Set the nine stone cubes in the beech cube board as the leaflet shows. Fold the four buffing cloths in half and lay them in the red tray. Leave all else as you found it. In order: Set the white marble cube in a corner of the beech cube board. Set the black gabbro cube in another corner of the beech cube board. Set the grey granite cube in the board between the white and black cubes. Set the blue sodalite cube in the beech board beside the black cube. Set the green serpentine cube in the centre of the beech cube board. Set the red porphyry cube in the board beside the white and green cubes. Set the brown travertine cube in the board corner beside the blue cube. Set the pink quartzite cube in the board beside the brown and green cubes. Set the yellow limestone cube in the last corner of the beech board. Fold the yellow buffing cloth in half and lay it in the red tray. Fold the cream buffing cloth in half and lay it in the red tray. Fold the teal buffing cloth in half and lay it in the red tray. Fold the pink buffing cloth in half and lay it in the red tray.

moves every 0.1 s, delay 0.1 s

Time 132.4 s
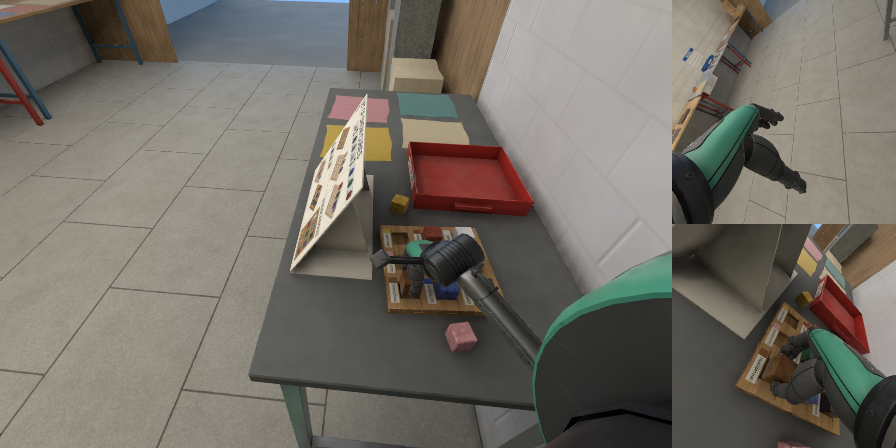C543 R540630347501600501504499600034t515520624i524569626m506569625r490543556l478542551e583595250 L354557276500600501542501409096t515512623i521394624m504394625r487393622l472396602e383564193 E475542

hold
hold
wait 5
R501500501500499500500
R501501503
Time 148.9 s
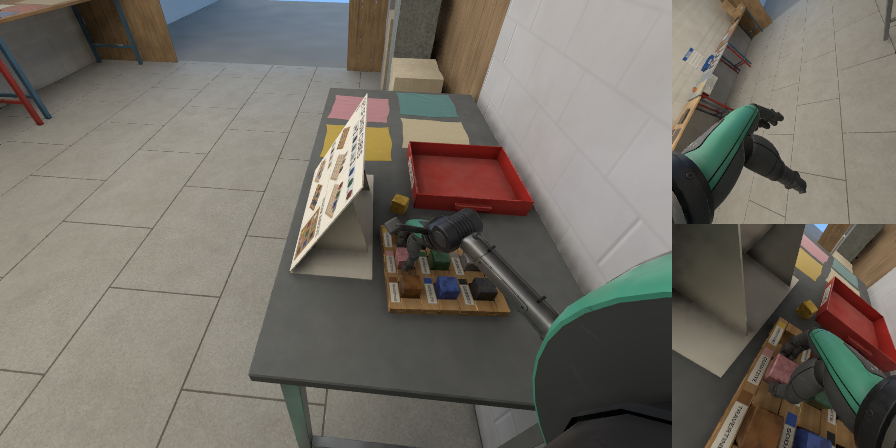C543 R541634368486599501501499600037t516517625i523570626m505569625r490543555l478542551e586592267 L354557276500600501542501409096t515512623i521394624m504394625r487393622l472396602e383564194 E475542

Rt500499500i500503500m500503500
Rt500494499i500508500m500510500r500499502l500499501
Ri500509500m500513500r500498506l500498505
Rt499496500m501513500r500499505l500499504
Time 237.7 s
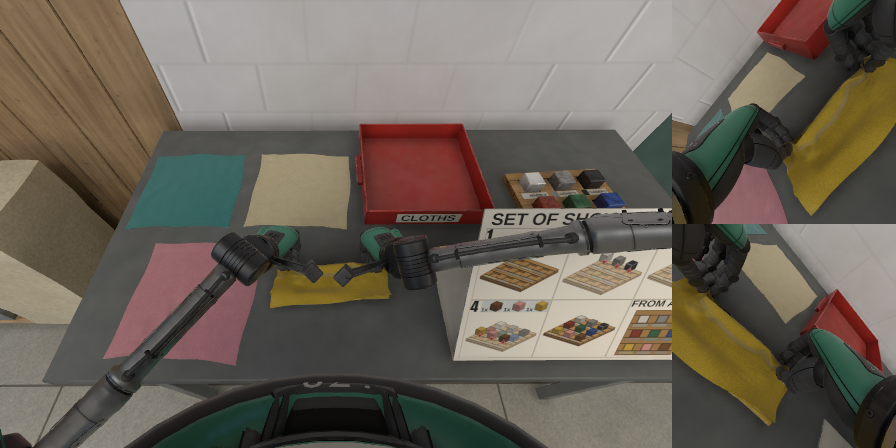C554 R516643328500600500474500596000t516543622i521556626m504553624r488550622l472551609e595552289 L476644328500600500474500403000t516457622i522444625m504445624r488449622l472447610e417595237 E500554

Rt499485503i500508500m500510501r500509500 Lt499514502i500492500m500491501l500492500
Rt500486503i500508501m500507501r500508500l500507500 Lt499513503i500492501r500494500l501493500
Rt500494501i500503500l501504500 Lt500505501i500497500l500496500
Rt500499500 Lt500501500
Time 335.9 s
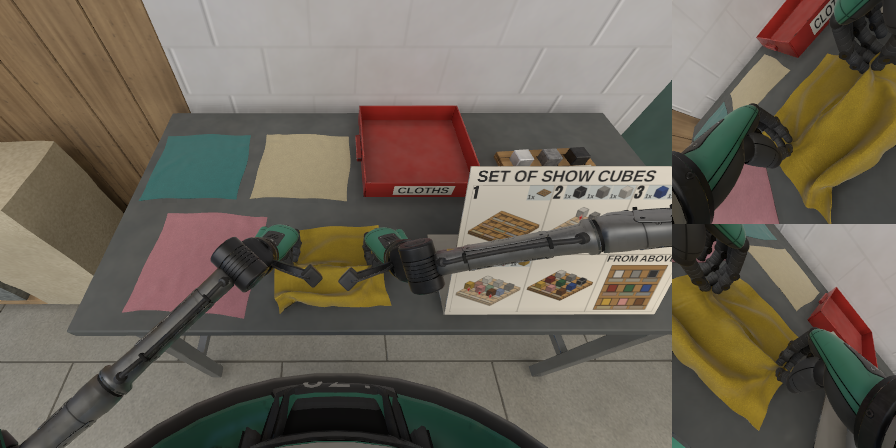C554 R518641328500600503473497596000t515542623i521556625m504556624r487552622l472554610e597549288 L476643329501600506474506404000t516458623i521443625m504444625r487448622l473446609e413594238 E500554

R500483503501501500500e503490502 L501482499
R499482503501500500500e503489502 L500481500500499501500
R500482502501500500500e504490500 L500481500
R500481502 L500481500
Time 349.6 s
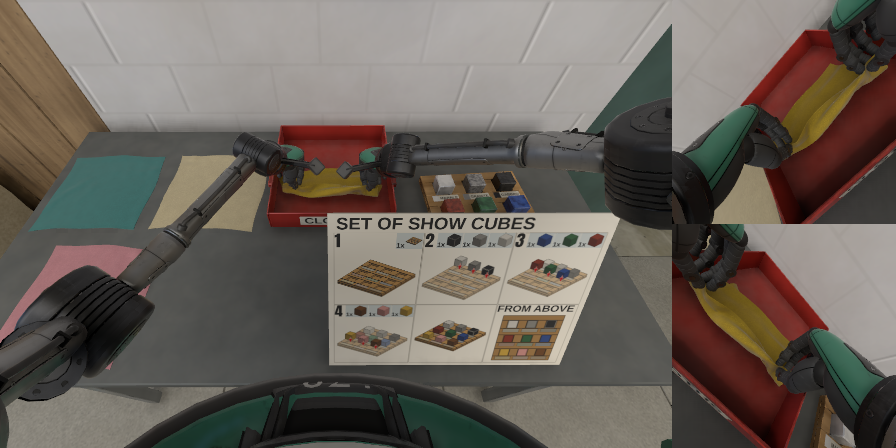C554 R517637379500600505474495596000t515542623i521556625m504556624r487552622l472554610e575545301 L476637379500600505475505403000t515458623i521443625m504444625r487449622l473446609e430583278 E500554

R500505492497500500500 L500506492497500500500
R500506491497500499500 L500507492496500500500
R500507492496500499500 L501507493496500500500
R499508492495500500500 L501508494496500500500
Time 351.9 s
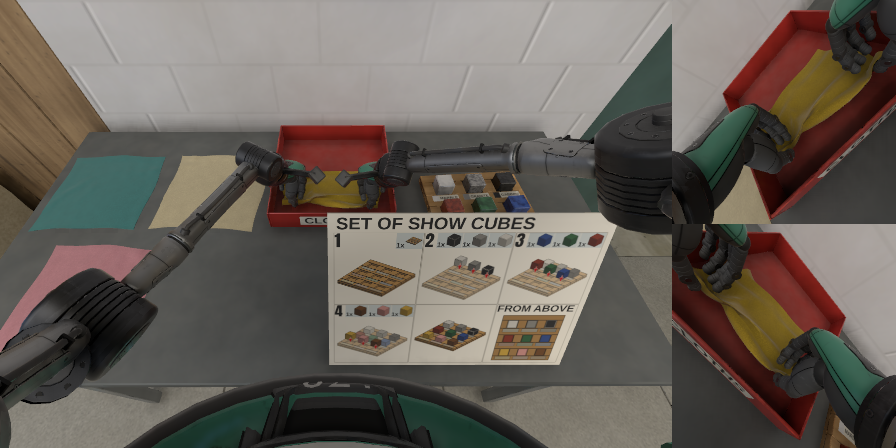C554 R517643373500600494474506596017t515531624i521564626m504564625r487563622l472562610e574547301 L476644373500600493474494404016t515468624i521437625m504437625r487437622l472436609e431584278 E500554

hold
hold
hold
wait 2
R500492499t500496500i500504500m500504500r500504500l500504500 L500491499t500506500i500494500m500495500r500494500l500495500
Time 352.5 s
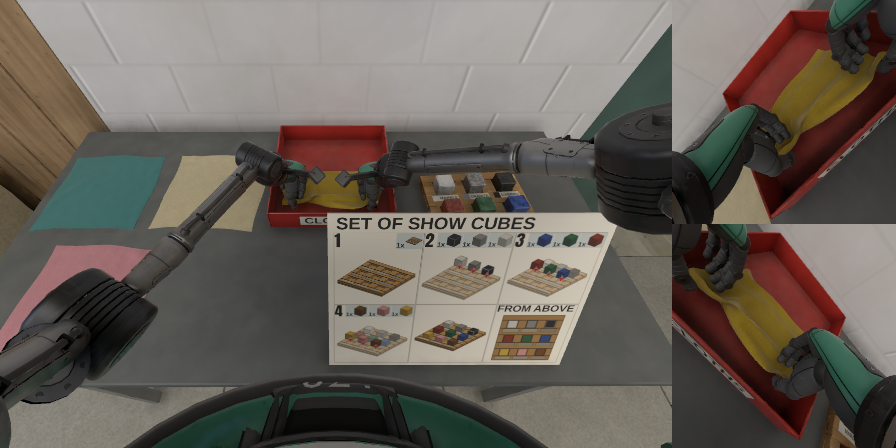C554 R517643373500600494474506596022t515529625i521565626m504566625r487566622l472568610e574547301 L476644373500600493474494404021t515471624i521435625m504435625r487434622l472432609e431584278 E500554

R500483498501500500500t500490500i500510500m500509500r500510500l500509500e508487501 L500482498501500500500t500510500i500490500m500490500r500490500l500490500
R500475498502500500500l500509500e511483501 L499475498502500499500
R499471498503500500500e512482500 L499470498503499499500
R500469499504500501500 L499468499504499500500
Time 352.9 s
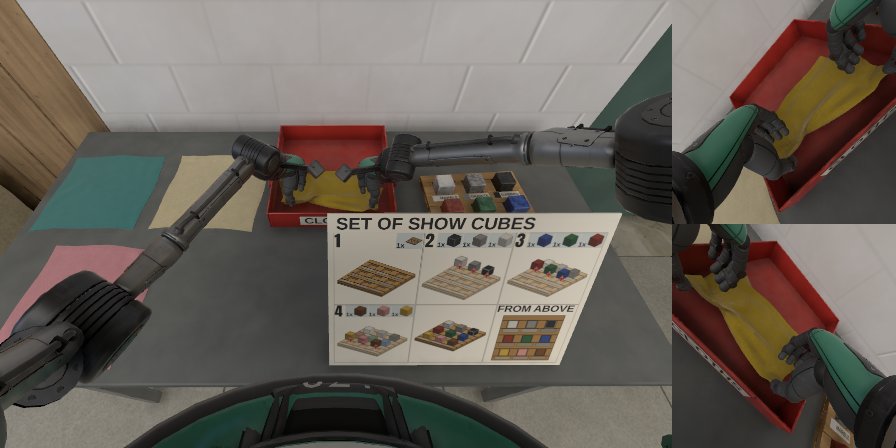C555 R517638372500600495474505596034t515523625i521571626m504572625r487572622l472574610e577543301 L476639373500600495474495404035t515478624i521428625m504428625r487427622l472425609e429584277 E500554

R500469501505500501500m500501500 L499468499505500501500
R501469502505500500500t500499500 L500469500505500500500e489497500
R502470503505500500500 L499470502505500500500
R501476503504500500500 L499475502504500500500
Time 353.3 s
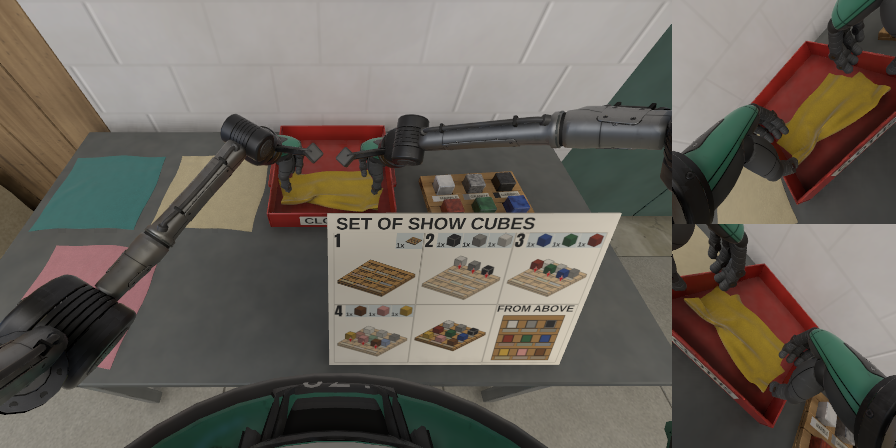C554 R517623373500600502474498596041t515519625i521575626m503575625r487576622l472578610e583536300 L475623373500600502475503403041t515481624i521425625m504425625r487425622l472422609e424584276 E500554

R500484502502500500500 L499482502503500500500
R500492501501500500500 L500491501
hold
L500500500
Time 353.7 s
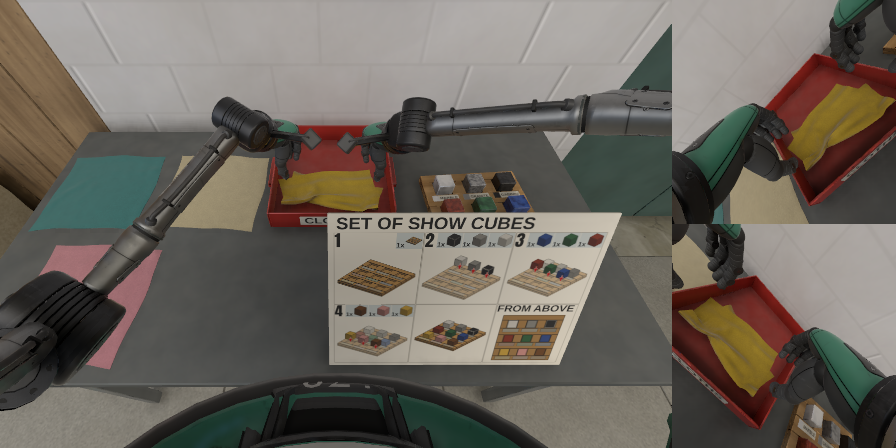C554 R517615374500600507474493596042t515518625i521575626m503575625r487576622l472578610e586533299 L475615374500600507475507403041t515481624i521425625m504425625r487425622l472422609e423583276 E500554

hold
hold
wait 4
R499505502t500503500i500496500m501498500r500497500
R498511504499500500500t500508500i500491500m501492500r500492500l500494500
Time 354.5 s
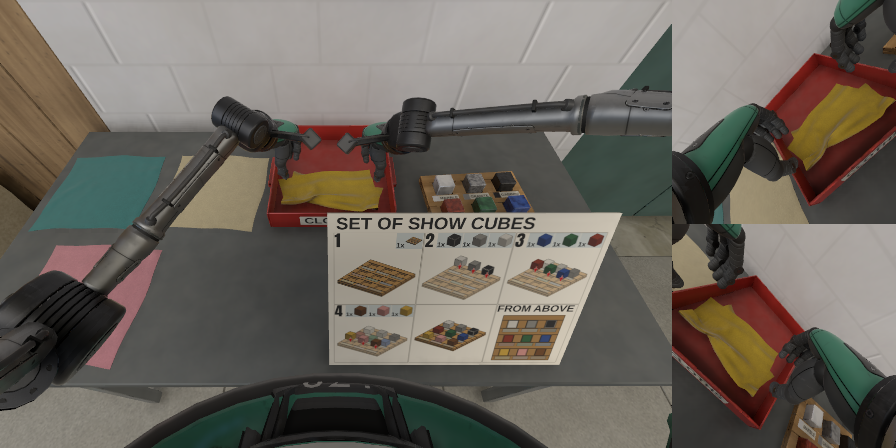C554 R517615374500600507474494596042t515518625i521575626m503575625r487576622l472578610e586533299 L475615374500600507475507403041t515481624i521425625m504425625r487425622l472422609e422583276 E500554

R497517505497500500500t500512500i500486500m500488500r500488500l500490500e487506505
R496520507497500500500t500512500i500491500m500488500r500488500l500490499e484507506
R495521507497500500500t500504500i500493499m500495500r500494500l500490499
R495522507497500500500t500504500m500495500r500496500l500494500
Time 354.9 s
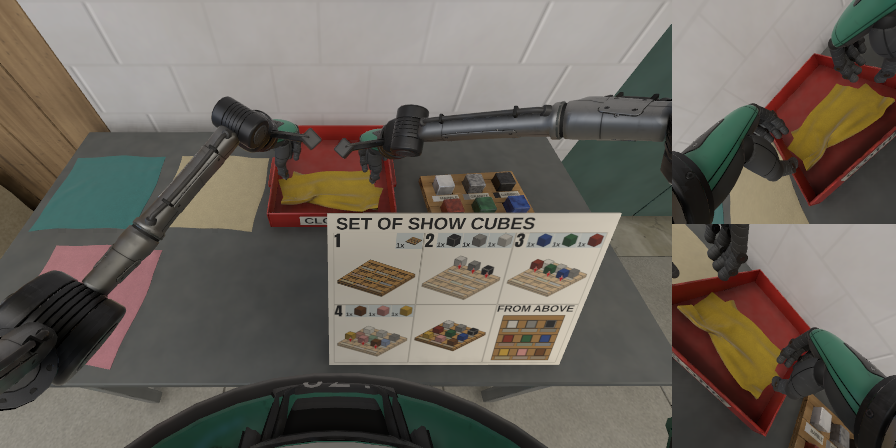C554 R516621375500600504474496596022t515527625i521564626m504566625r487566622l472570610e580536301 L475615374500600507475507403041t515481624i521425625m504425625r487425622l472422609e422583276 E500554

R495520507498500500500t500502499i500497499m500499500l500496500
R496521506497500500500t501511497i499494499m500497499
R496521507497500500500t500502499i499500500m500499500
R496520507498500499500t500509497i500496499m500497499
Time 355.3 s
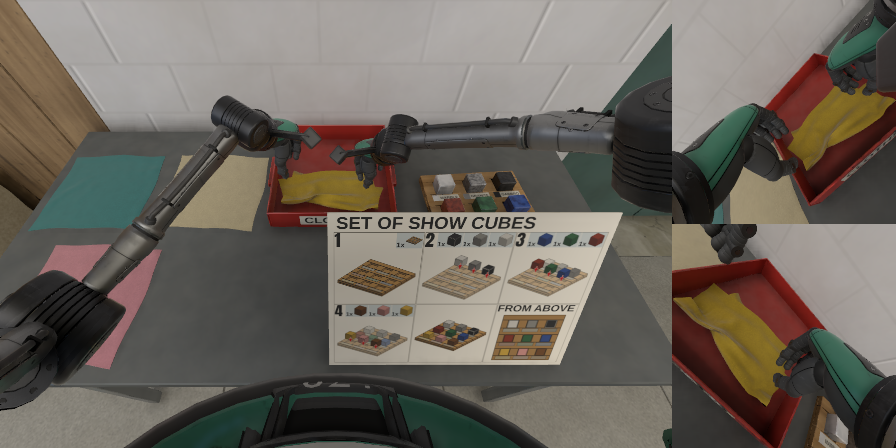C555 R514632379500600498474502596009t516535624i521558625m504560625r487560622l472562609e573542302 L475615373500600507475507403041t515481624i521425625m504425625r487425622l472422609e422583276 E500554

R496516505498500500500t499497502i501503501m500500501
R497511504t500502500i500498500m500499500
R499505502t500495502i500503501m500501501
Rt500497501
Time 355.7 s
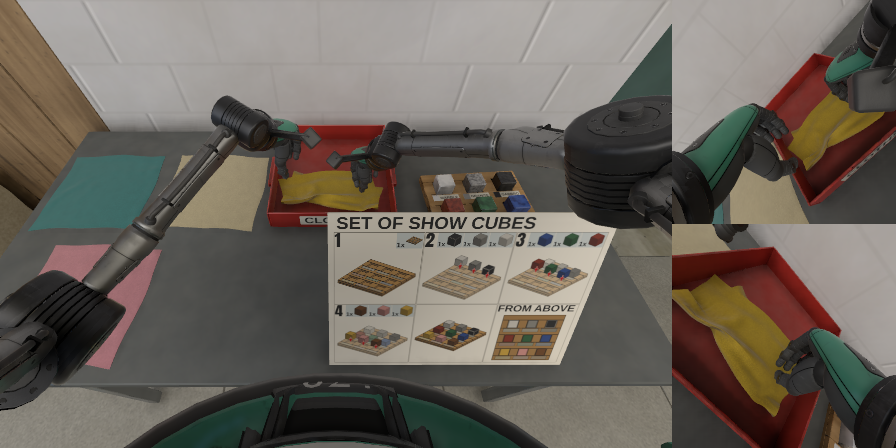C555 R513639381500600495474505596006t515537624i521557625m504559625r487560622l472562609e566547302 L475615373500600507475507403041t515481624i521425625m504425625r487425622l472422609e423583276 E500554

hold
hold
R500502500
R500504500499500499500
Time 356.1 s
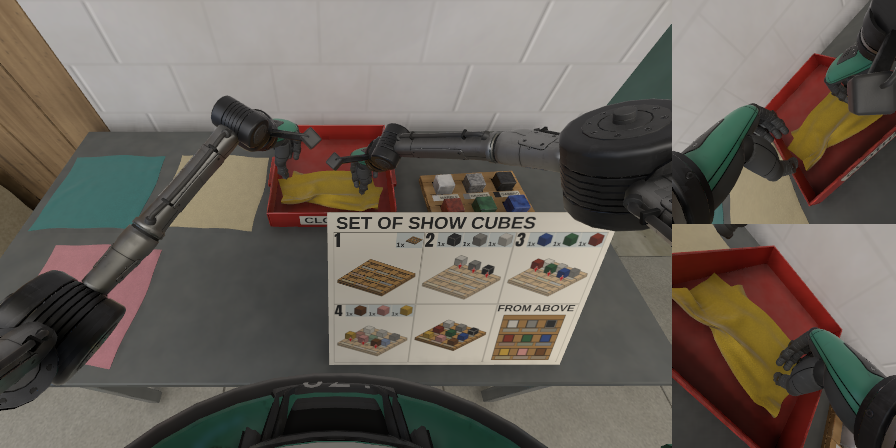C554 R512639381500600495474504596009t515535624i521559626m504559626r487560622l472562609e566548302 L475615373500600507475507403041t515481624i521425625m504425625r487425622l472422609e422583276 E500554

R499506500
R500507500
R501508500
R500507500
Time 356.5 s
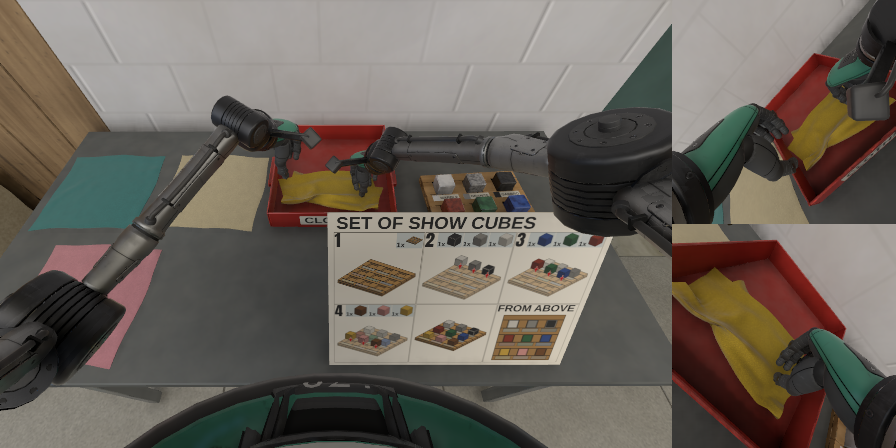C555 R513643381501600494474506596010t515535625i521559626m504559626r487560622l472562609e564550302 L475615373500600507475507403041t515481624i521425625m504425625r487425622l472422609e423583276 E500554

R499505500e494501500
R499504500
hold
hold
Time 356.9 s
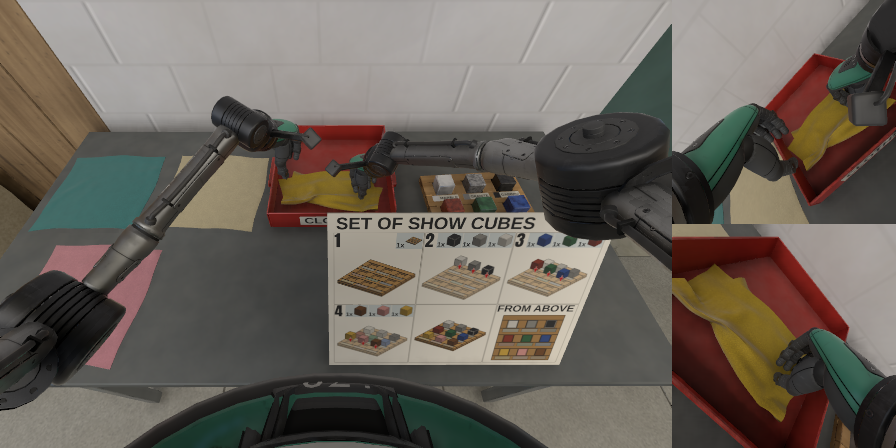C554 R512645382500600495474505596009t515535625i521558625m504559625r487560622l472562609e562551302 L475615374500600507475507403041t515481624i521425625m504425625r487425622l472422609e423583276 E500554

Rm500501500
hold
hold
Ri500502500
Rm500501500
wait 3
R501501496
R501501493i501502501
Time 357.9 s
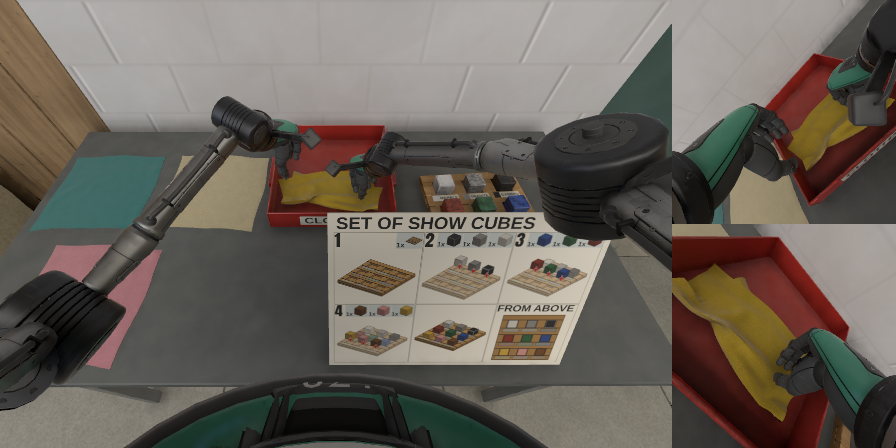C554 R512645381500600495474505596010t515534625i521559625m504559625r487560622l472562609e562551302 L475615374500600507475507403041t515481624i521425625m504425625r487425622l472422609e423583276 E500554

R501501492
R501501492
R500501492
R500502492
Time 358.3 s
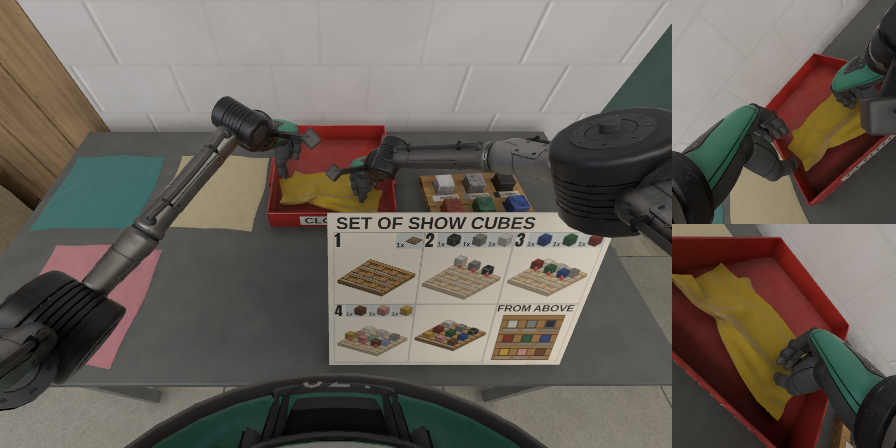C554 R512645379500600495474505596011t515534625i522560626m504560625r487560622l472562609e565550302 L475615374500600507475507403041t515481624i521425625m504425625r487425622l472422609e422583276 E500554

R500502492i499500500
R501501492i499499500
R501501494
hold
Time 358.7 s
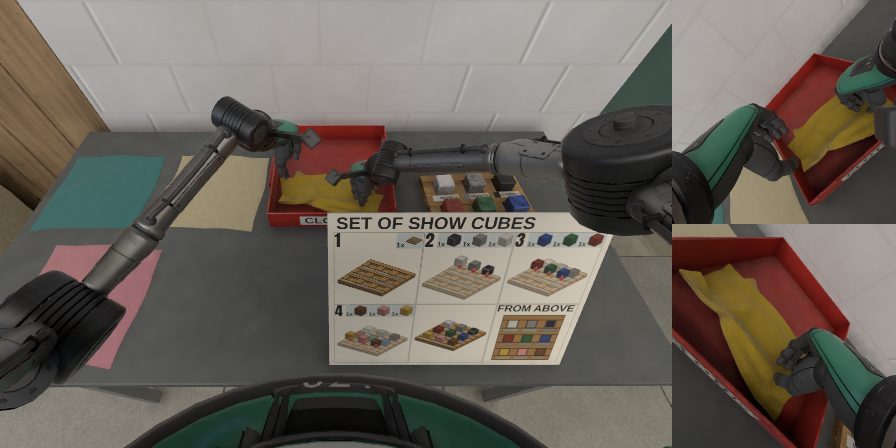C554 R512645375500600495474505596010t515534625i521560626m504560625r487560622l472562609e567549302 L475615374500600507475507403041t515481624i521425625m504425625r487425622l472422609e423583276 E500554

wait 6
Ri501499500
hold
R499499500
R497493500
R493490500i500501500
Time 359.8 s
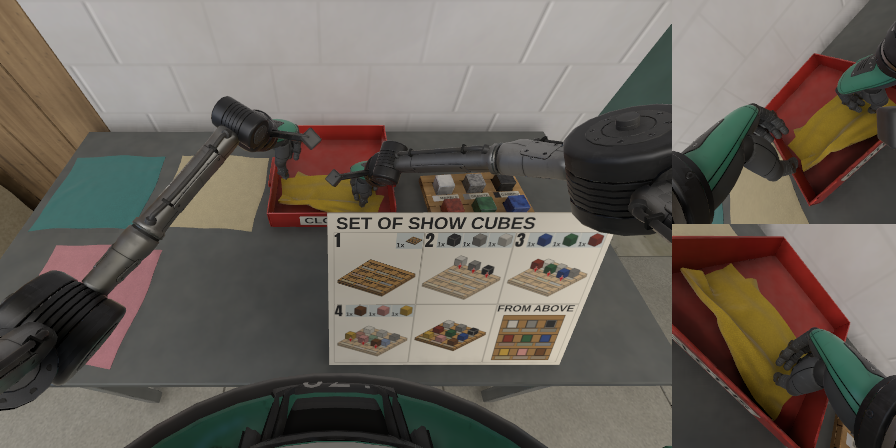C554 R512644375501600494474506596010t515534625i522558625m504560625r487560622l472562609e568549302 L475615374500600507475507403041t515481624i521425625m504425625r487425622l472422609e422583276 E500554

R488493501
R486500501
R492505501i499500500
R498507501
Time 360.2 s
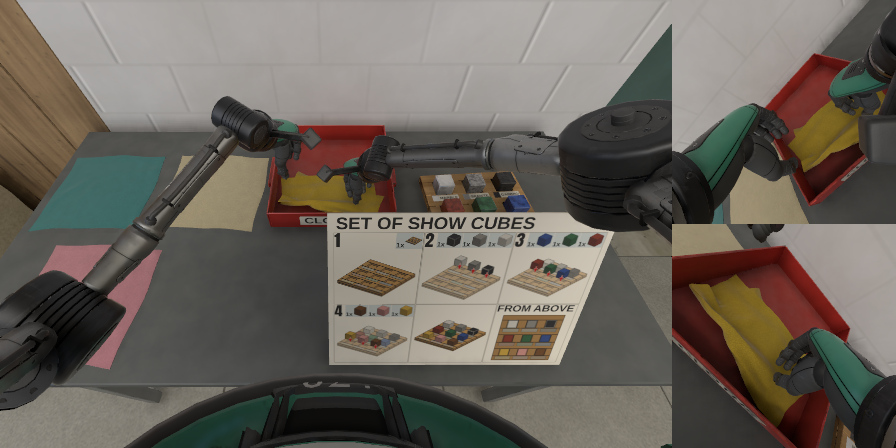C554 R508642375500600494474506596010t515534625i522559625m504560625r487560622l472562609e565548302 L475615374500600507475507403041t515481624i521425625m504425625r487425622l472422609e422583276 E500554

R501506500
R502504500
R505501500e501498501
R508501500e504497500
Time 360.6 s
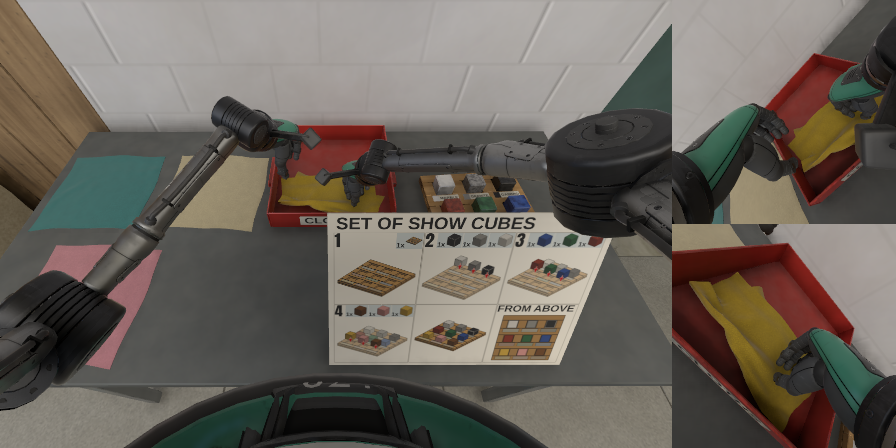C554 R508645376500600494474506596010t515534625i521559625m504560625r487560622l472562609e564550302 L475615373500600507475507403041t515481624i521425625m504425625r487425622l472422609e423583276 E500554

R509501500e505498500
R509501500i501501500
R509501500
R509501500
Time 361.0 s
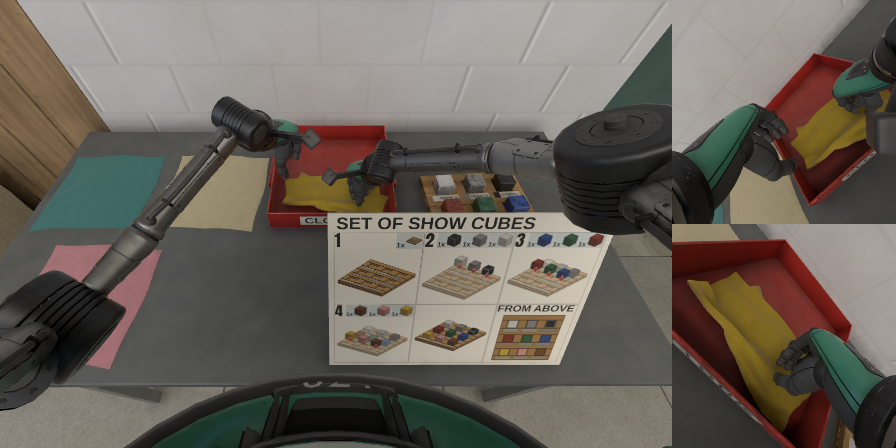C554 R511645376500600494474505596010t515534625i521558625m504560625r487560622l472562609e566549302 L475615374500600507475507403041t515481624i521425625m504425625r487425622l472422609e423583276 E500554

R509501500i500502501
R510501500
R509501500m500499501
R507498500
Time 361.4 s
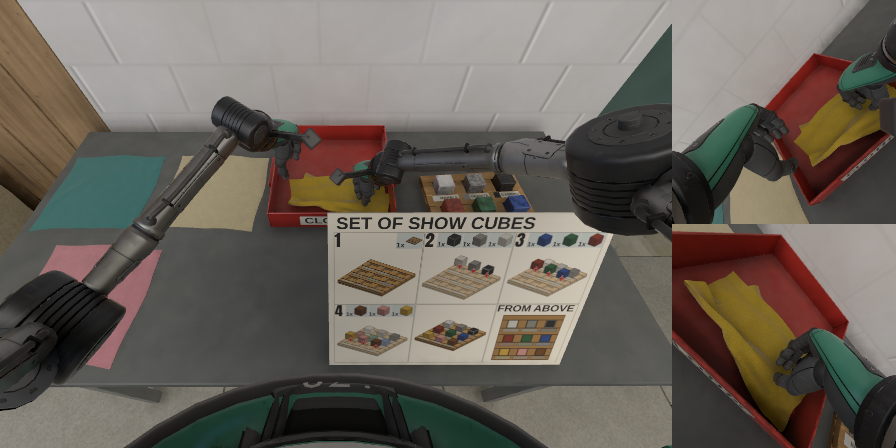C554 R514645376500600495474505596010t515534625i521559625m504560625r487560622l472562609e569549302 L475615374500600507475507403041t515481624i521425625m504425625r487425622l472422609e423583276 E500554

R505492500
R502489500m500500499
Ri500499500
hold
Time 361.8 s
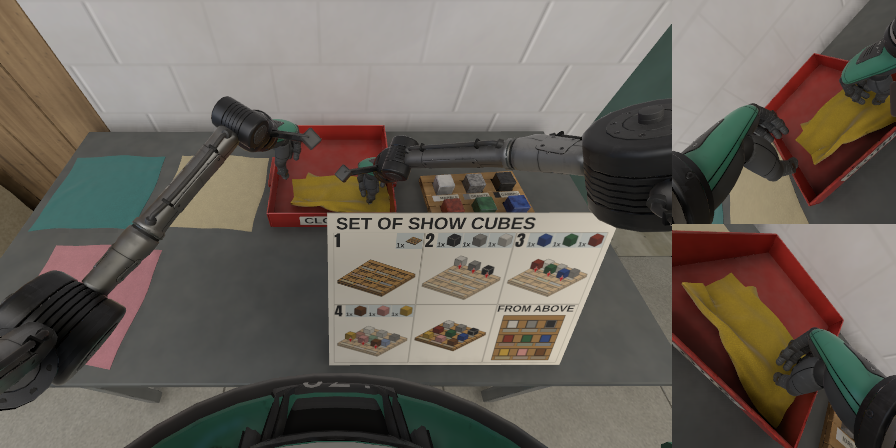C555 R517642376501600494474505596010t515534625i521560626m504559626r487560622l472562609e571547302 L475615373500600507475507403041t515481624i521425625m504425625r487425622l472422609e422583276 E500554

hold
R500494501501500500500t500498500i500501500m500502501r500501500l500501500
R501487502502500500500t500493500i500507500m500507501r500507500l500507500
R501482503503500500500t500488500i500512500m500512500r500510500l500511500
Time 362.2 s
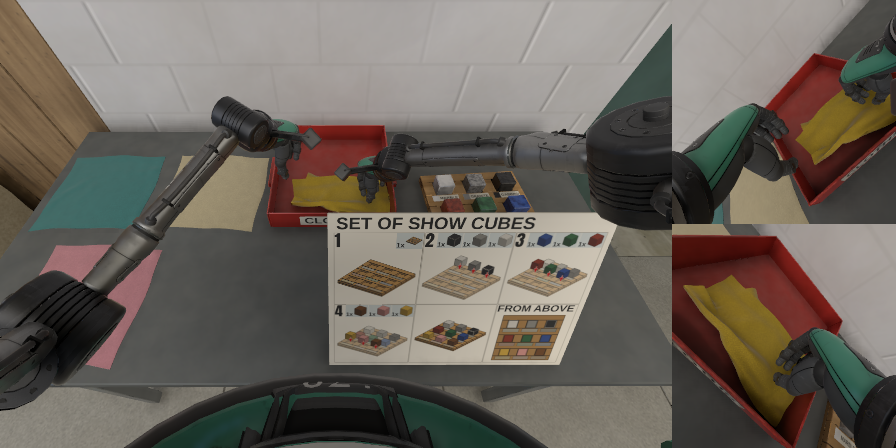C554 R517641376501600495474505596010t515534625i521559626m504560625r487560622l472562609e572546302 L475615373500600507475507403041t515481624i521425625m504425625r487425622l472422609e423583276 E500554

R501479503504500501500r500510500l501510500e509487501
R502478503504500501500
R501478504503500500500l500502500
R501483503503500500500
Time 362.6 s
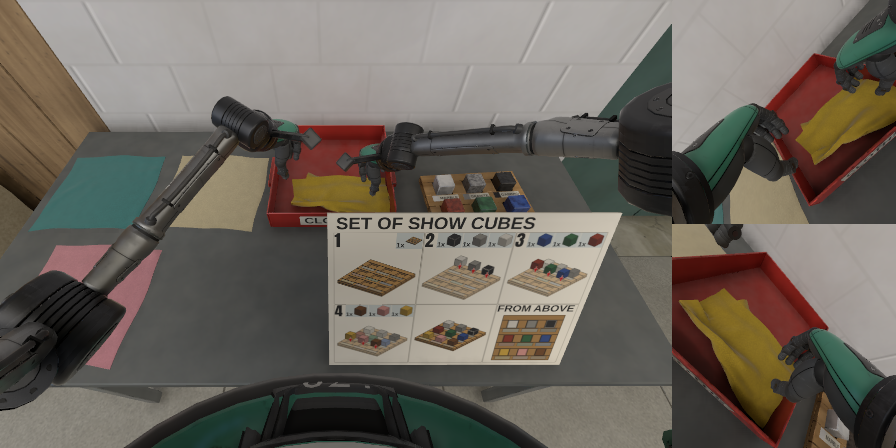C554 R517632378500600500474500597033t515523625i521571626m504571625r487571622l473574609e576541302 L475615374500600507475507403041t515481624i521425625m504425625r487425622l472422609e422583276 E500554

R501488502
R500494501
hold
hold
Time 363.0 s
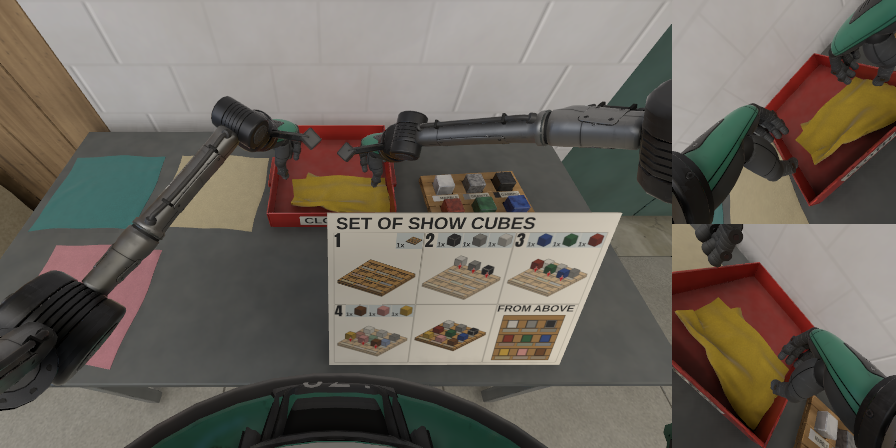C554 R518627379500600503474497596034t515522625i521571626m504571625r487572622l472574609e578538301 L475615374500600507475507403041t515481624i521425625m504425625r487425622l472422609e422583276 E500554

hold
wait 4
R500502504t500503499i500497499r500497500l500497500 L500504506t500495500i500504500m500505500r500505500l500505500
R500504510t501508499i499494499m500498500 L500509512499500500500
R499507514499500500500t500502500i500498500 L500514517i500504500m500505500r500505500l500505500
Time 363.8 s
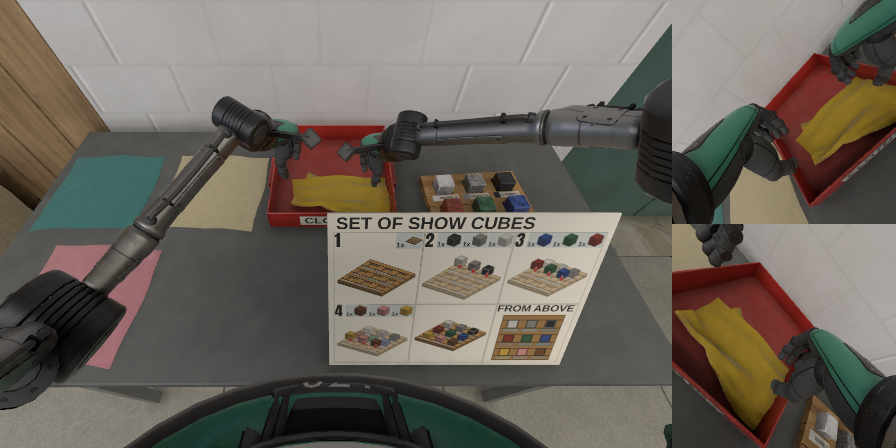C554 R517627379500600503474497596034t515522625i521571626m504571625r487572622l472574609e578539302 L475616374500600507475507403041t515481624i521425625m504425625r487425622l472423609e423582277 E500554

R498509515t500505500i500497500 L499518519499501500500t500499500i501500500m500501500
R499511514499500499500t500498500i500502500m500499500 L500520519499501500500t501490498i500505499m500502499
R500511513499500499500t500498500 L500520516499500500500t499500500i500500501m500501500
R499511511498500500500i500502500 L500521513499500500500t500491498i500505499m500503499
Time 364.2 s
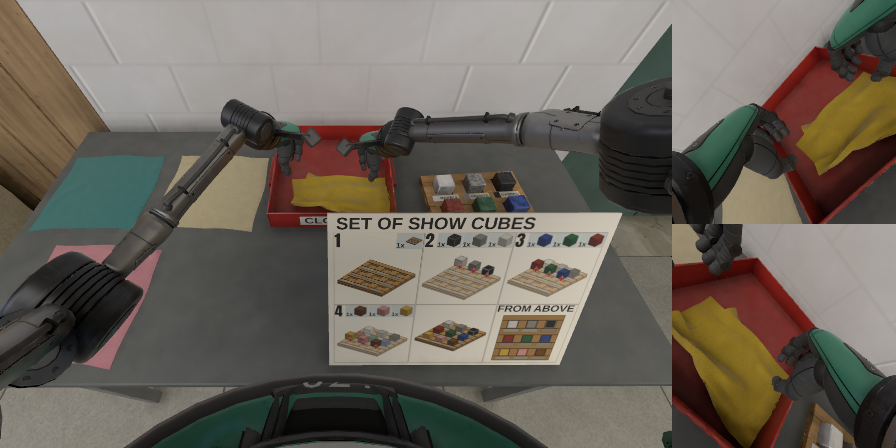C555 R517631386500600501474499597025t515528624i521567625m504570625r487569622l472571609e571542303 L475624382500600505474505404030t515475624i521430625m504430625r487430622l472428609e428580282 E500554

R499511509 L500521511499500500500t499504501i500500501m500500501
R499512506499500500500 L500522509t500495499i500503499m500501500
R499513503 L500521506499500500500t500505502i500498501m500499501
R500514501 L500523503i500499500
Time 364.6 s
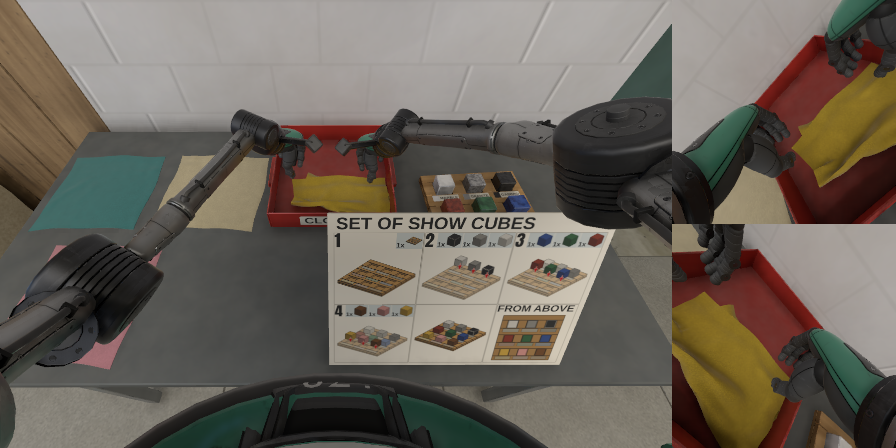C554 R517636389500600499474501597029t515525624i521569625m504569625r487569622l472571609e563548303 L475633388500600503474503403025t515472623i521432625m504431625r487430622l472428609e434577286 E500554

R500515500 L500522501t500504501
R500512500 L500518500
R500508500500500500500 L500512500500500500500
L500506500
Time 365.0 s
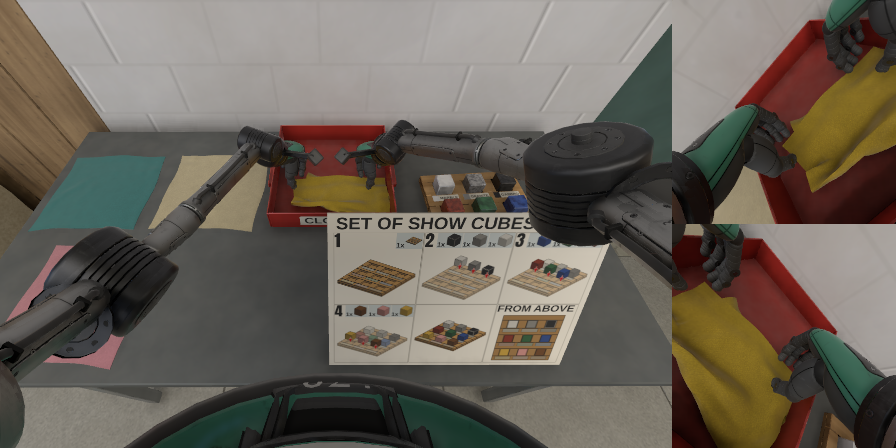C554 R517642390500600499474501597029t515525624i521569625m504569625r487569622l472571609e559553301 L475642388500600502474502403028t515475625i521432625m504431626r487430622l472428609e438577287 E500554

R499501500
hold
hold
L500500499
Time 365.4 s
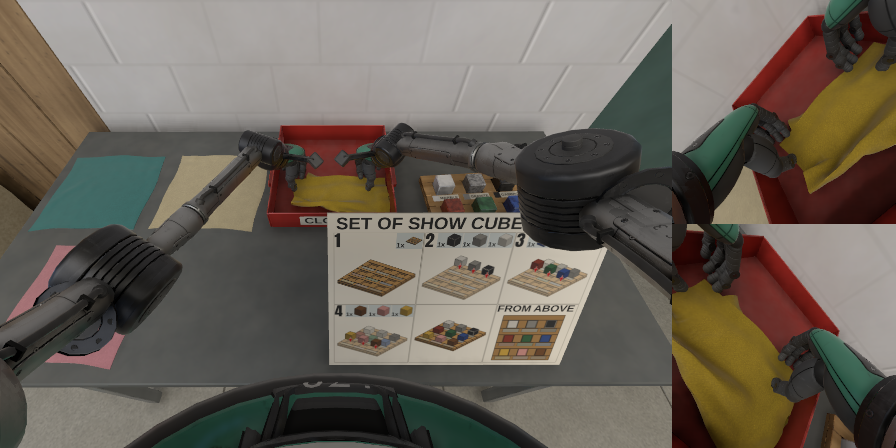C554 R517644390500600499474501597029t515525624i521569625m504569625r487569622l472571609e558554301 L475644389500600502474502403028t515475624i521431625m504431626r487430622l472428609e439576287 E500554

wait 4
R500500499 L500501500
R500502499 L500502499
R500503499 L501503499
R500504498 L500504499500499499500
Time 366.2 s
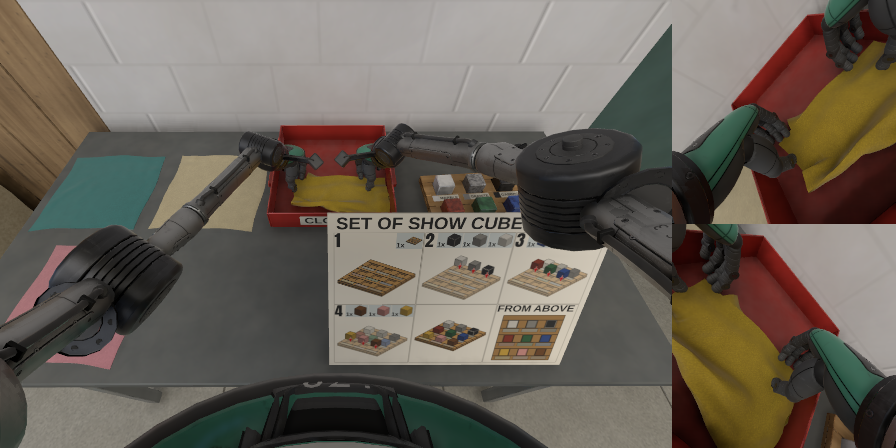C554 R517644390500600499474501597029t515525624i521569625m504569625r487569622l472571609e558555301 L475644388500600501474501403028t515475624i521431625m504431626r487430622l472428609e439576287 E500554

R500503498 L500503499
R500502499499500500500
L500501499
hold
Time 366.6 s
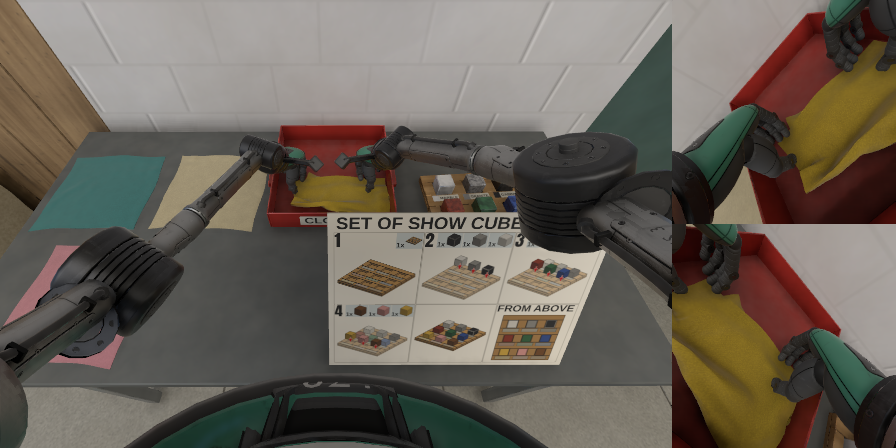C554 R517645390500600499474501597029t515525624i521569625m504569625r487569622l472571609e557555301 L475646388501600502475502403028t515475624i521431625m504431626r487430622l472428609e439577287 E500554

Lt500501500
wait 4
Lm500500499
hold
Rt500501500i500499500m500498500r500497500l500498500 Lt500499500i500502500m500503500r500503500l500502500
Rt500504500i500496500m500495500r500494500l500495500 L500501500t500496500i500504500m500504500r500505500l500505500
Rl500495500 L500502500i500504500m500504500r500506500l500505500
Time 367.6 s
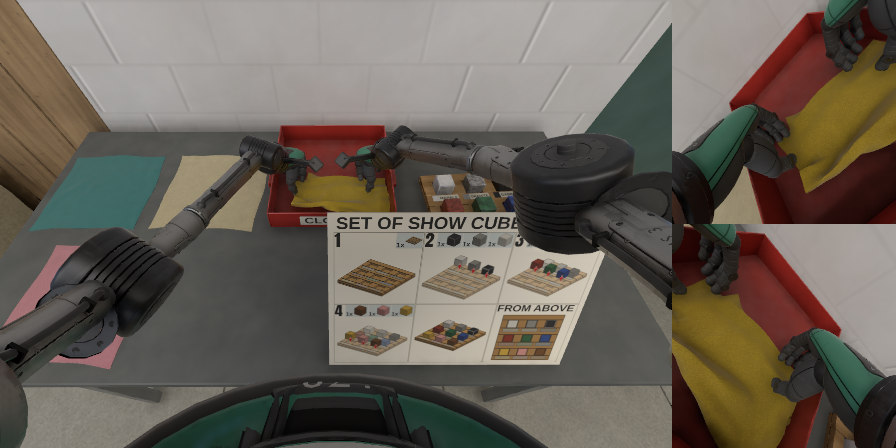C554 R517645390500600498474501597028t515526624i521568625m504568625r487567622l472570609e557555301 L475646388501600502475502403027t515474624i521432625m504433625r487432622l472429609e439577287 E500554

R500502498t500504500i500496500m500495500r500495500l500495500 Lt500496500i500505500m500505500r500506500l500505500
Rt500504500i500496500m500495500l501496500 Lt500496500i500505500l500505500
Ri500496500 Lt500496500m500504500
Rt500504500 Lt500499500i500501500m499500500r500502500l500503500
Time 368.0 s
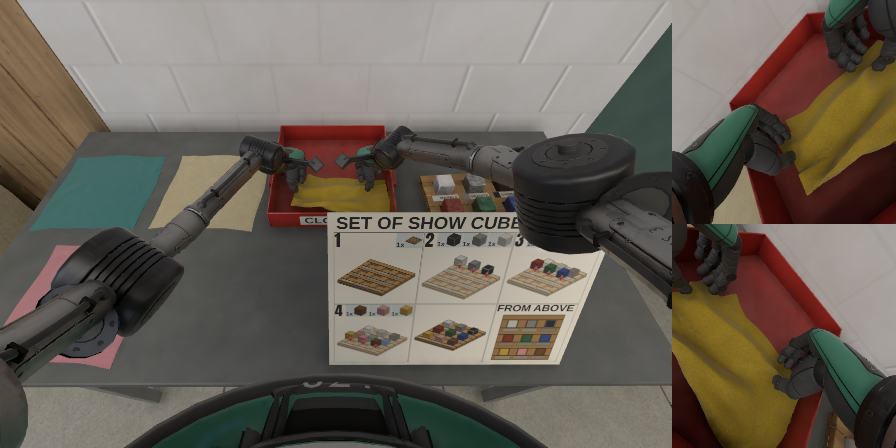C554 R517645390500600498474502597018t515530624i521564625m504562625r487562622l472564609e557555301 L475646388501600502475502403018t515470624i521437625m504438625r487438622l472435609e439577287 E500554

Ri500499500r500495500l500496500 Lt500495499i500503499m500502500r500505500l500505500
Rt500507498i500497499m500498499l500495500 Lt501491497i500506498m500503499
Rt501509497i500495499m500497499r500495500l500495500 Lt501491497
Rm500497499 Lr500502500l501502500
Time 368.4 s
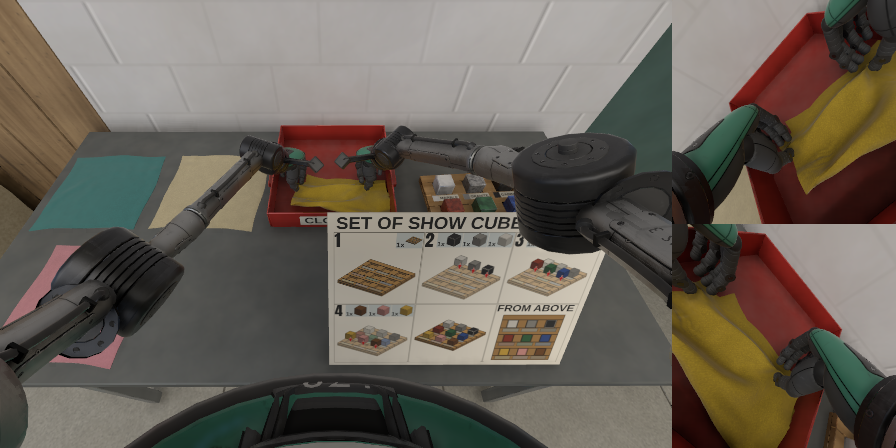C554 R517645389500600498474502597009t515536623i521560625m504559625r487557622l473559609e557555301 L475646388501600502475502403007t516463623i521442624m504441625r487443622l472441609e439577287 E500554

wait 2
Rm500499500 Lt500499500
Rt500501500r500499500l500499500
R501501500t500500501
Rt499498501 Lt500498500m500501500
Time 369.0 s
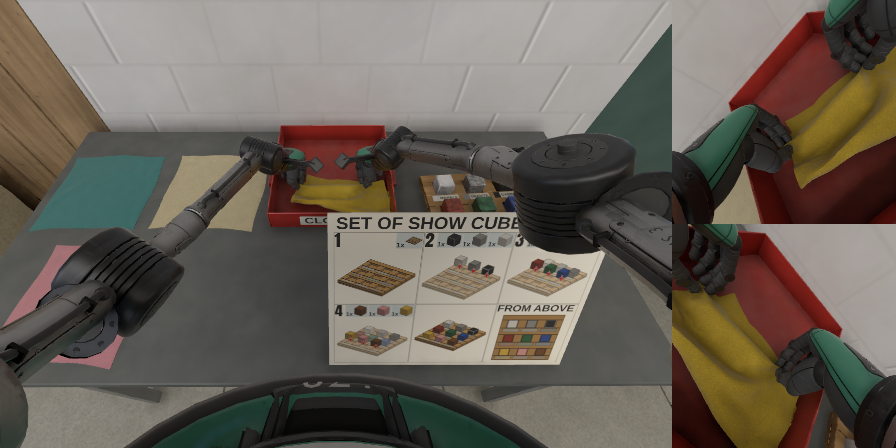C554 R517645389500600498474502597001t516541621i521557624m504557624r487555622l473557609e557555301 L475646388501600502475502403003t516460622i521443624m504442624r487445622l473443609e440577287 E500554

Rt499497501i500501500r500499500l500499500 Li499502500
Rt499496502m500500501 Lr500501500
Ri500501501 Lt500499500i500502500l500501500
Rt500497501 Lt499500500
Rr500499500l500499500 Lt500502501i500501500r500501500
